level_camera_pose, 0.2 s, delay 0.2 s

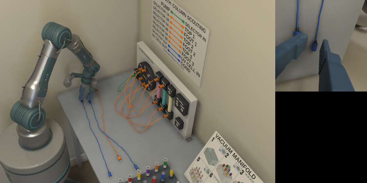R -343 1407 1434, -33 94 -10, -90 -34 -28, 30. Base. Camera 1451, 0 69 73, 100 0 0
R414852609467594490410466472030 B500500500

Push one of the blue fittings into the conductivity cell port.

R414853608467594490410466472018
